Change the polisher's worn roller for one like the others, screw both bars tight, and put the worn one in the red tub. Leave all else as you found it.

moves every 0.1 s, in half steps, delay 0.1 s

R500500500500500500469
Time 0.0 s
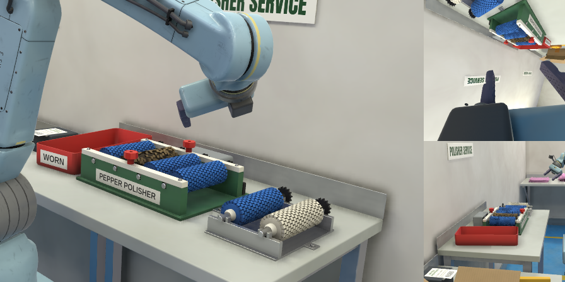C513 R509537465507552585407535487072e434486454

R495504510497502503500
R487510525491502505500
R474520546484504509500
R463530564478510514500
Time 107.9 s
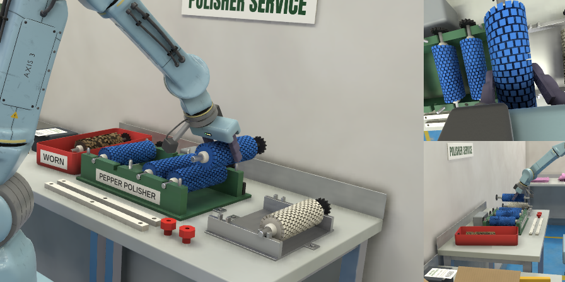C513 R502574536535584541576500435054e432486471

R427498569501502502500
R427500569
R427500569
R426500570
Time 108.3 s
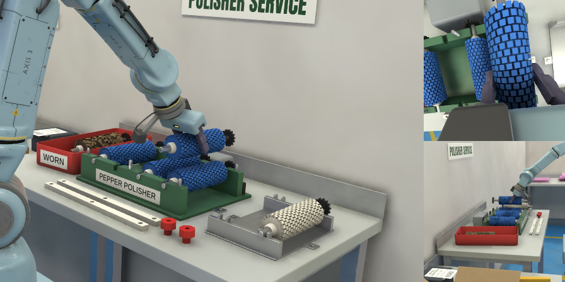C513 R486574552535584541576500435054e427485476

R421500574
R419506578
R426524570
R442544555500502500500
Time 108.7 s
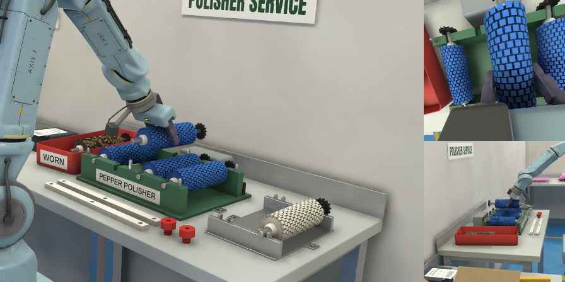C513 R469575568536584541576500435054e426487485

R467550532
R488544510
R499524498
hold
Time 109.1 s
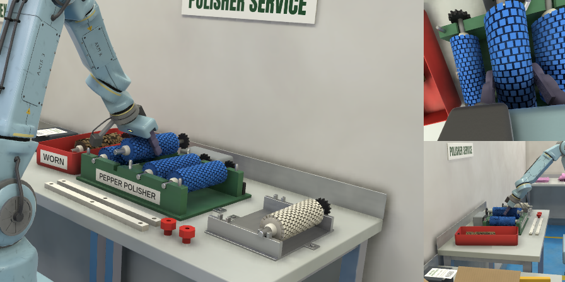C513 R462586574536584541575500434054e427489493

hold
hold
R500500500
R499512498
R499522498
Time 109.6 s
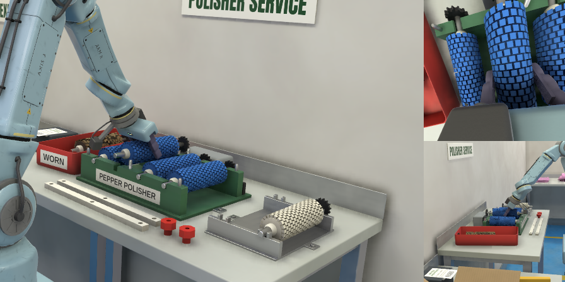C513 R462587574536584541575500434054e427489494

R499524498
R499522498
R500522500
R500518500
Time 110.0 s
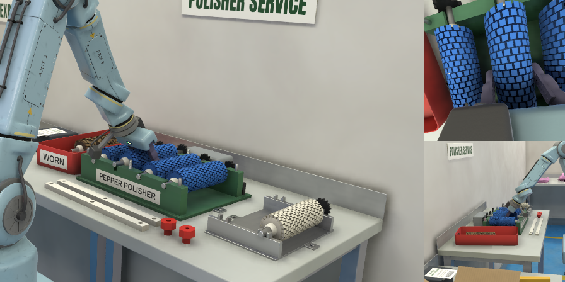C513 R462592573536584540575500434054e427491498

R500510500
hold
hold
R499506498500500503510
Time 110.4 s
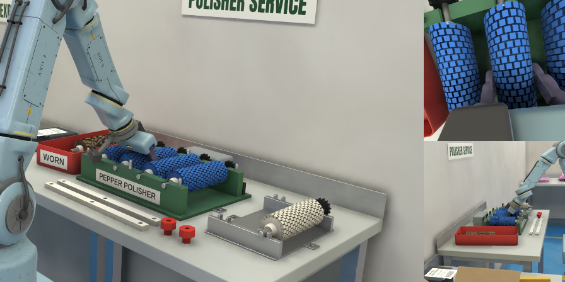C513 R463593574537583542575499434054e426491499

R499506498500500503508
R499504498
hold
R500498500
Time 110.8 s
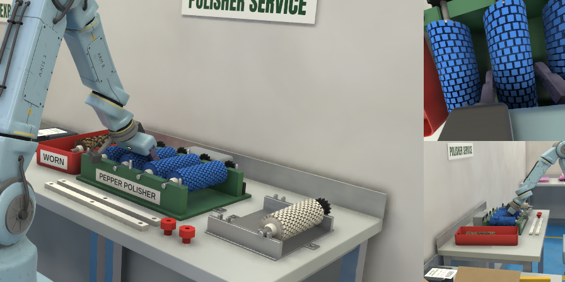C513 R462594573536584542575500434063e426491499

R497482503
R495460504
R498432501500502500500
R500412494500510506500
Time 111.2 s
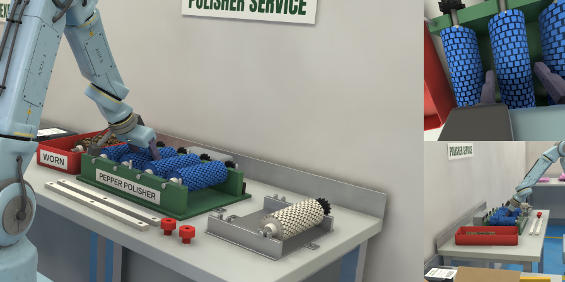C513 R462585574536584541575500434063e426489493

R494428471501534523500
R487456448504558541500
R483484435502574548500
R484502427499584551500
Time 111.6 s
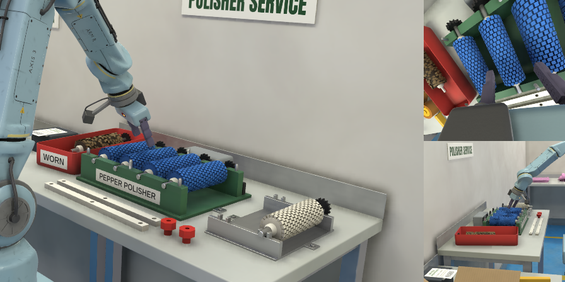C513 R460574564527591530541517411063e423486482

R483512419495590549500
R481514414490594543500
R474518412486592536500
R468528408483590533500
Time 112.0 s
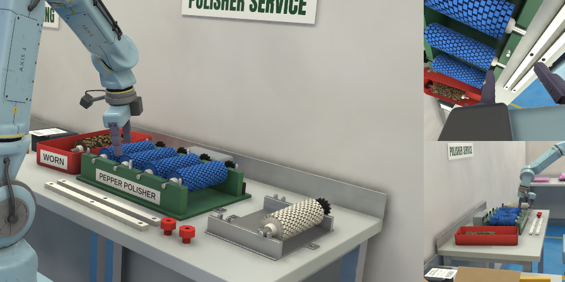C513 R455576546510599511469514406063e420485476

R466546418484572524500
R468566435488548513500
R471578451492524507500
R473578463497508503500
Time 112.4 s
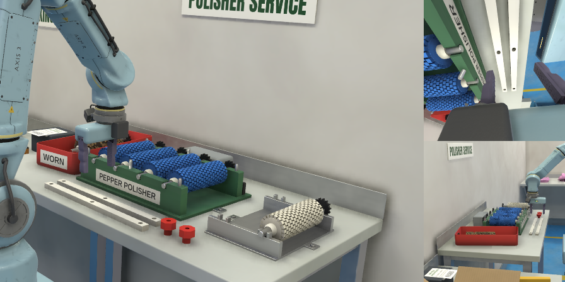C513 R447589531500600500435501424063e420485475

R481562475
R486542483
R492522491
R497508497
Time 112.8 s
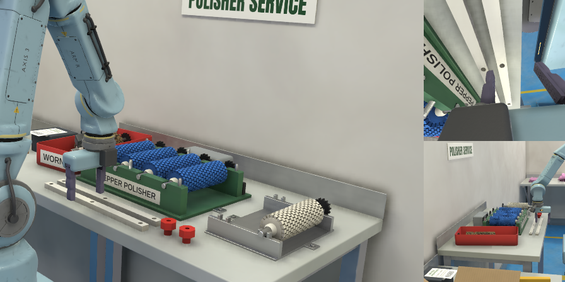C513 R444600527500600500434500425063e422485479

hold
hold
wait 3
R502514499500502500467
R502526499
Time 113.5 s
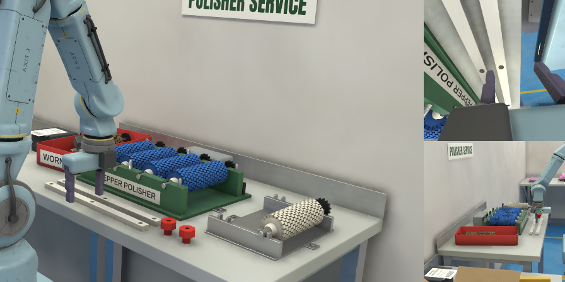C513 R444600527500600500434500425063e423486480

R499526498
R496518495
R497510497
hold
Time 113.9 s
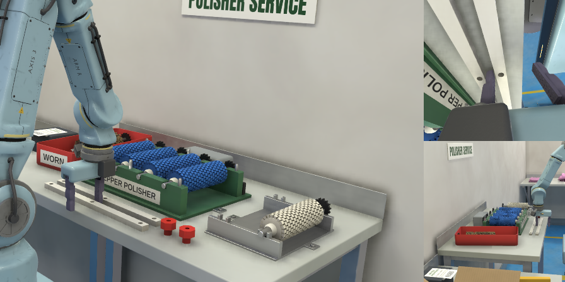C513 R444605526500600500434500425049e425486483

hold
hold
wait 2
R500500500500500500470
hold
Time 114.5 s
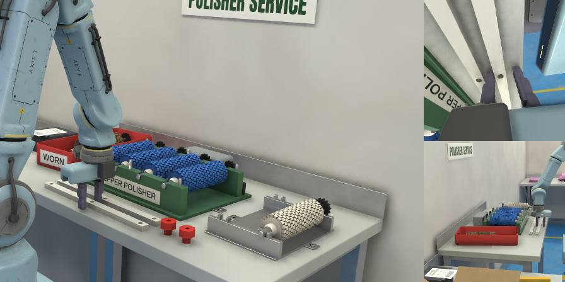C513 R444605526500600500434500425029e426486484

hold
hold
hold
hold
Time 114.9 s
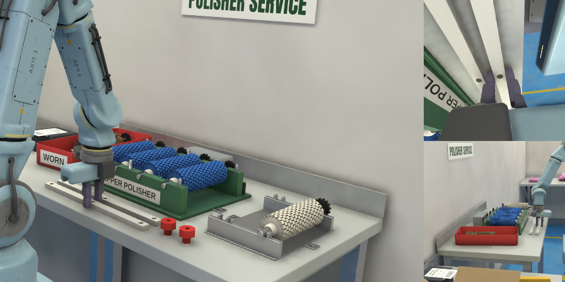C513 R444605526500600500434500425017e426486484

R500490500
R500474500
R505448506
R516424518
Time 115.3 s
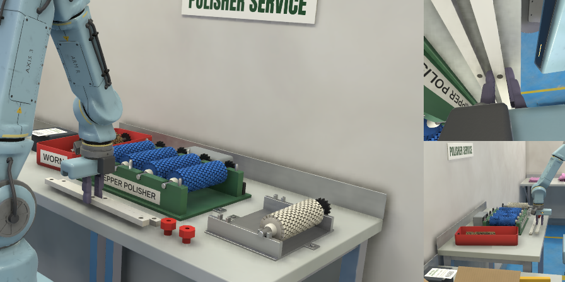C513 R444599527500600500434500425017e422485479

R528408532
R538402544
R554422559500498500500
R570456577
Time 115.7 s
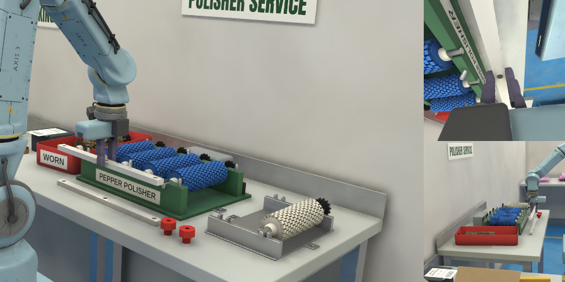C513 R453579536500600500434500425017e420485475

R580486589
R583496592e577528576
R583500592
R583502592
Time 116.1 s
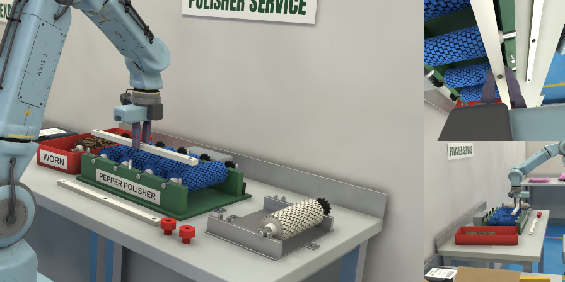C513 R470577556500600500434500425017e435490491

R579504591
R576508588
R563514573
R545518551
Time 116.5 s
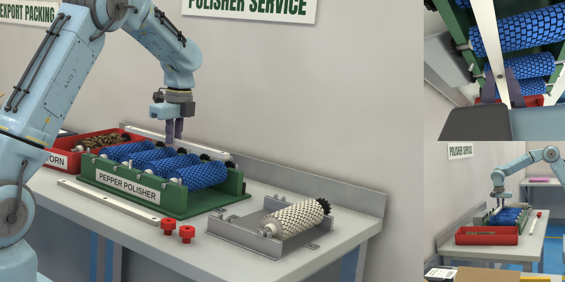C513 R486579575500600499434499425017e448501507

R525514529
R510508512
hold
hold
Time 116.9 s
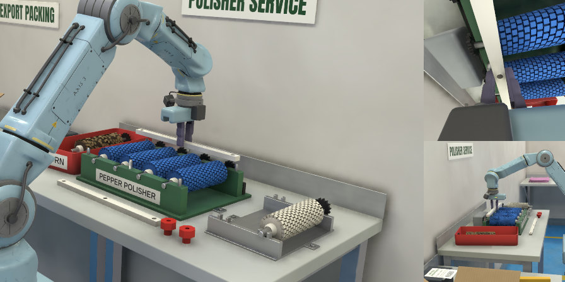C513 R490581579500600500434500425017e451504511

hold
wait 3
R509500511
R518502521
R517510520
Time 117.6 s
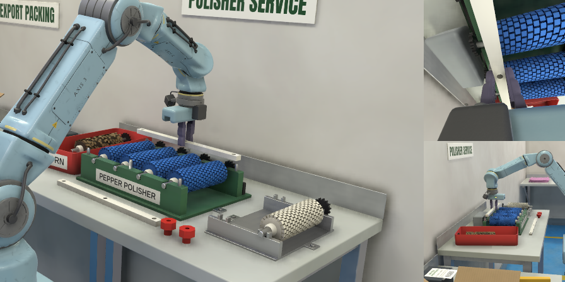C513 R492581581500600500434500425017e452506513

R510512512
R505514506
R501514502
R500510500
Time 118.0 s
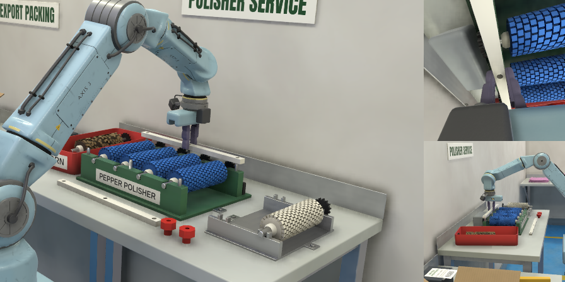C513 R493584583500600500434500425017e454508515

hold
hold
hold
R500508500
R500516500
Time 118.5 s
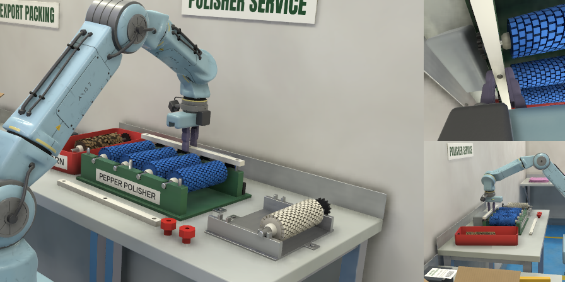C513 R493585583500600500434500425017e454508515

R500518500
R500516500
hold
R500502500
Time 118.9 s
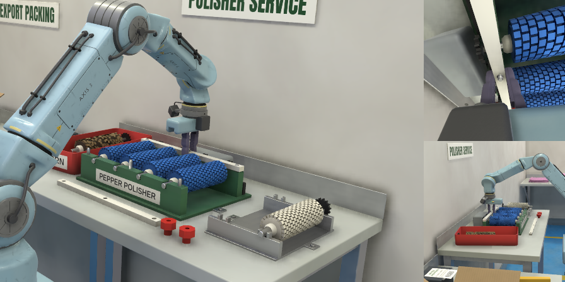C513 R493589582500600500434500425017e455509516

hold
hold
R500504500500500500523
hold
R500502500
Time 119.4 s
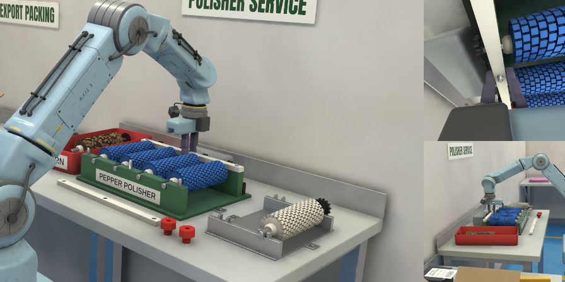C513 R493589582500600500434500425028e455509516

hold
hold
hold
R501490502
R503472503
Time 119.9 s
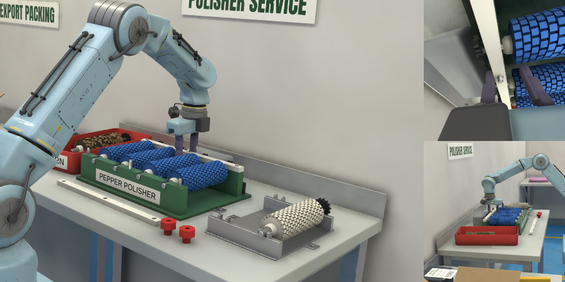C513 R493589582500600500434500425040e455509516

R502456487e499486480
R499446459
R498454428
R493478406500502500500
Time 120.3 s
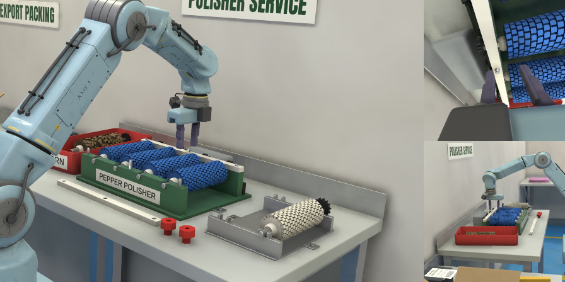C513 R493579577500600500434500425040e452503507

R492498390
R492502387
R492502387
R492502387
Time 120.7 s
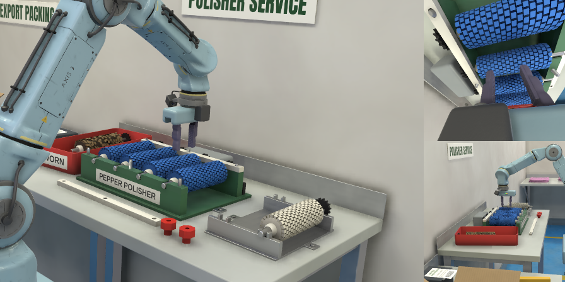C513 R492578553500600500433500425040e444493491

R492502387500502500500
R494502389
R492502390
R492502390
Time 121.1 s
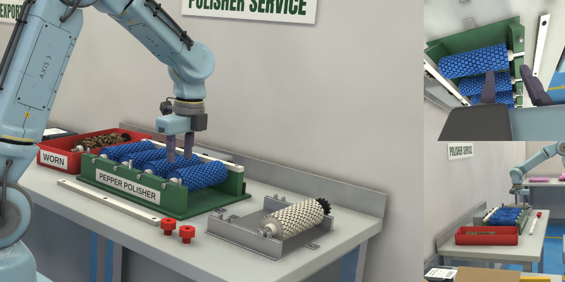C513 R490578531500600501433501426040e437488481

R494508389497502500500
R495518393
R495538415
R496564437
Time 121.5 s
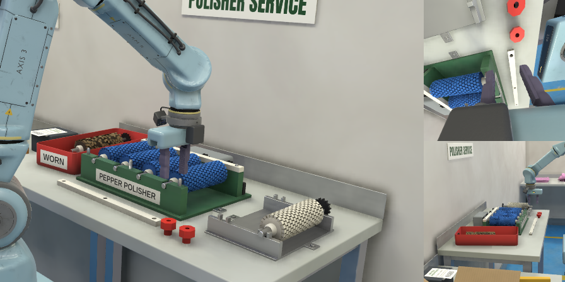C513 R489581504500600500432500427040e428485471

R498572464
R500558484
R499536496
hold
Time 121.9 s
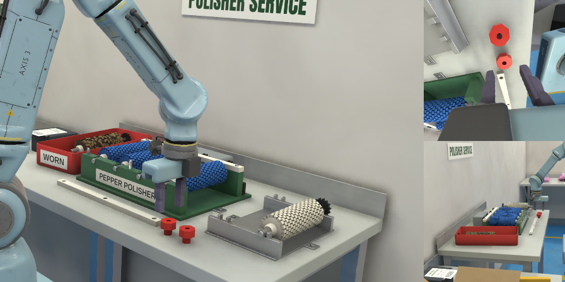C513 R488595497500600500432500426040e435487473

hold
hold
R501500502
hold
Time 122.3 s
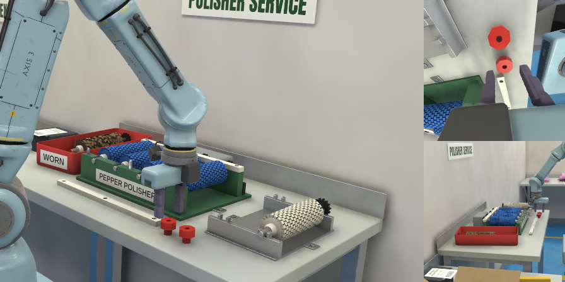C513 R488596498500600500432500426040e435487473

hold
hold
R500518500500502500500
R500534500
R499534498500502500500
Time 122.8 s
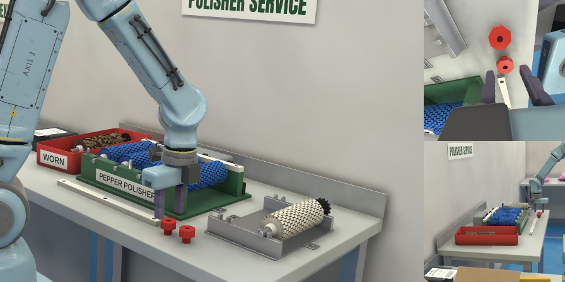C513 R488598498500600500432500427040e438488474

R496524495
R497512497
hold
hold
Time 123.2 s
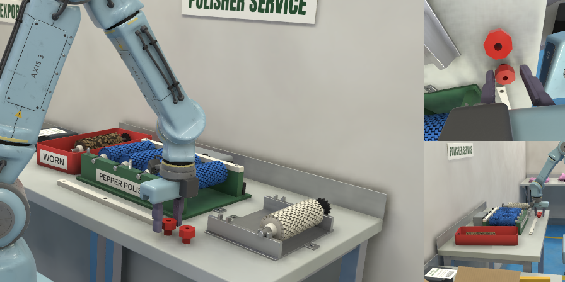C513 R488603497500600500431500427040e440488475

R499500498500500500460
hold
hold
hold
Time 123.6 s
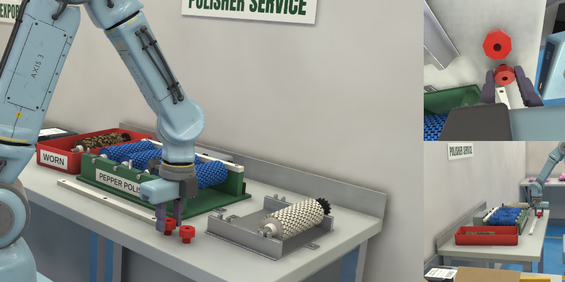C513 R488603497500600500431500427031e440488475

hold
hold
R500496500
R500482500
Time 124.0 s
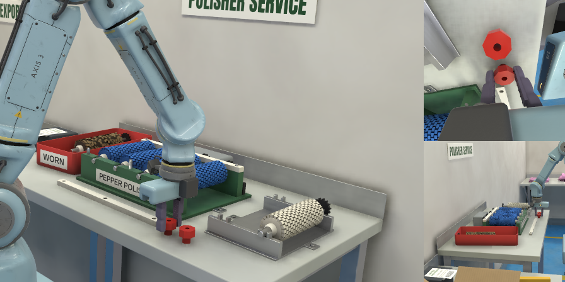C513 R488602497500600500431500427030e440488475

R497466500500494500500
R496444501500476500500
R495426504500458500500
R494408511500438500500
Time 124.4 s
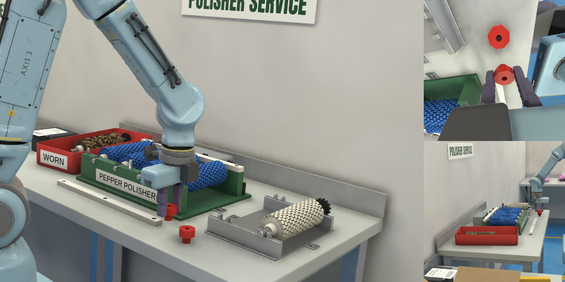C513 R487590497500600500445500416030e431486471

R493402522500420500500
R491430545500406500500
R491464566500396500500
R495488576499396498500
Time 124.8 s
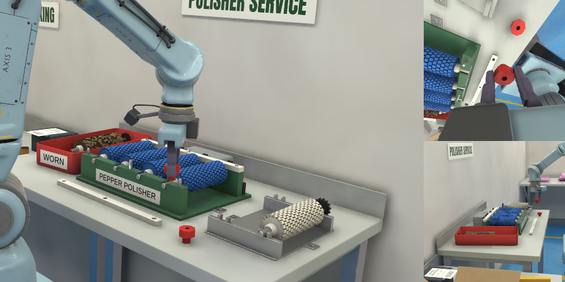C513 R485575506500600500510500401030e423484469

R494496579499394498500
R494500579500394500500
R497502576500394500500
R499500572500396500500
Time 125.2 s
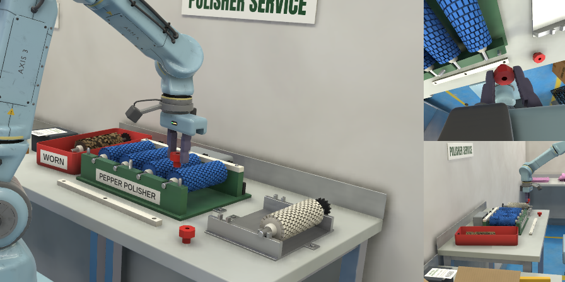C513 R484575523500600500579500439030e430486475

R501500571500394500500e541510523
R503500571502394499500e545512522
R508500570502396499500
R509500572500394500500
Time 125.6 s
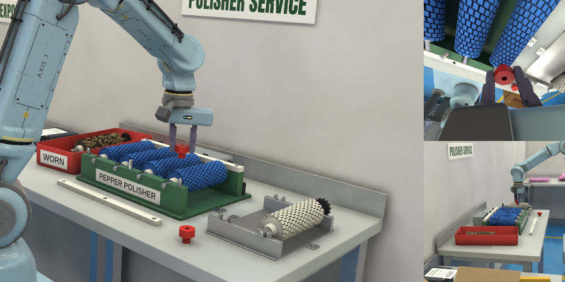C513 R485575539500600500599500515030e439489481

R509500572500394500500
R513500573502394499500
R516500573502394499500
R519500576500394500500
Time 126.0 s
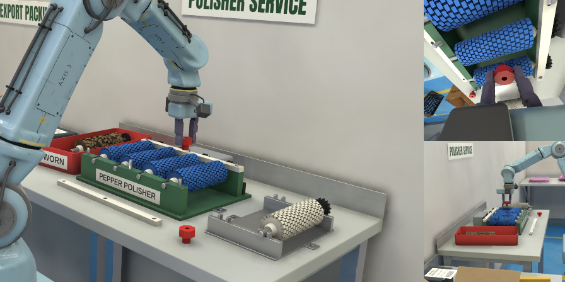C513 R488575555500600500557500582030e451494488

R520500578500394500500
R519500576500400500500
R518500572502408499500
R513500558502430499500
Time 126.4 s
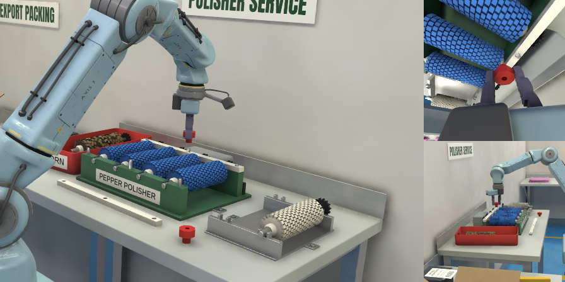C513 R492575572500600500484500599030e462504498

R507500536500454500500
R504500517500476500500
hold
hold
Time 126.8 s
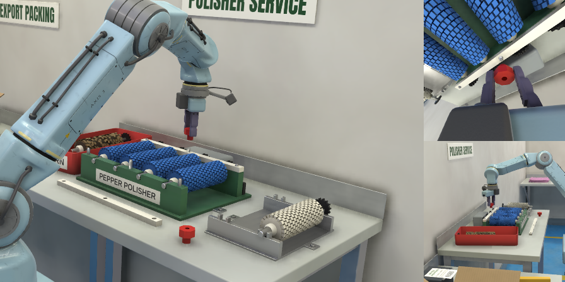C513 R493575578500600500463500593030e465507502

hold
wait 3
R500512500
R502526499
R502528499
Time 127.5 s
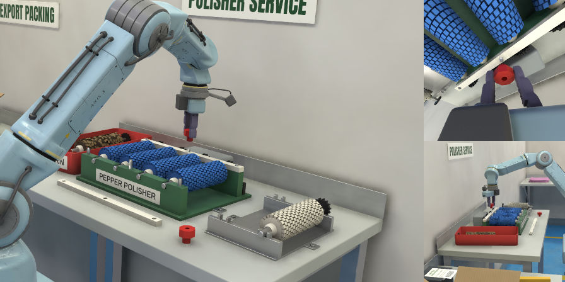C513 R493578577500600500464500593030e466508502

R502522499
R500518500
R500514500
R500510500
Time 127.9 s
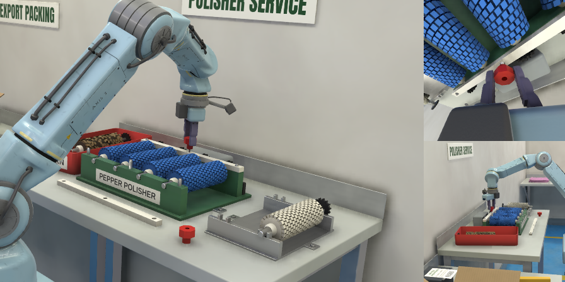C513 R493581577500600500464500593030e466508502

hold
hold
R496510498498530501500
R492510499498564501500
R489510499498586501500
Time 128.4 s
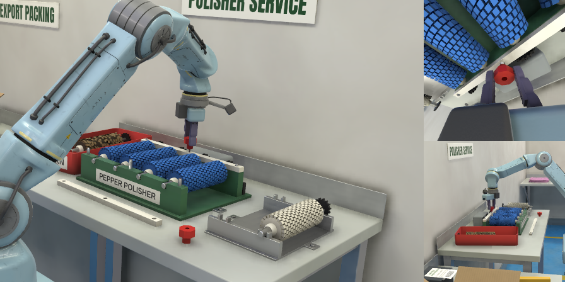C513 R493581577500600501479499598030e465507503

R487510501498598501500e481494509
R487510503498602501500
R487510506498604501500
R489510509498604501500
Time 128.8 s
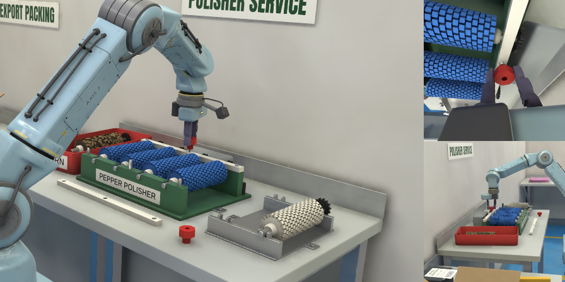C513 R490581577500600501550499587030e460505505

R491510511498604501500
R492510512500606503500
R493510514500608503500
R497510515498610504500
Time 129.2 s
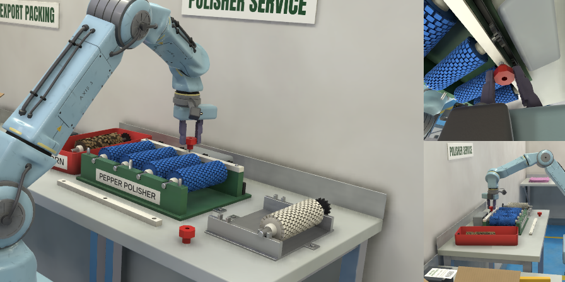C513 R488581579501600501597499526030e454505509

R500510516498612504500
R503510516500610503500
R506510513501610502500
R508510512500610503500
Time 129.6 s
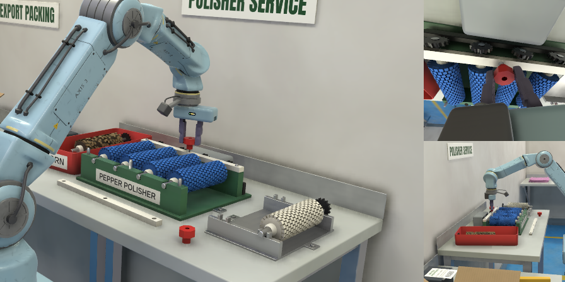C513 R489581582501600500584500446030e450506514

R509510511500608503500
R512510508500610503500
R514510507501610502500
R515510503501610502500
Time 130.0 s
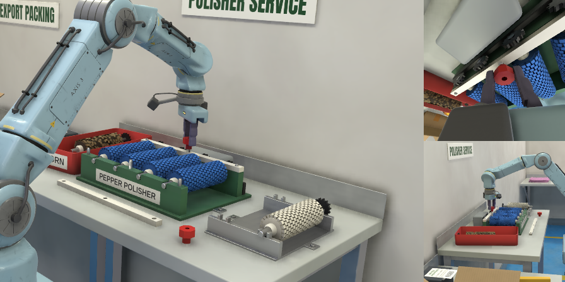C513 R491581584500600500518500402030e447507519

R516510500501610502500
R513510497500610503500
R513510494498610501500
R511506491498608501500e488502510
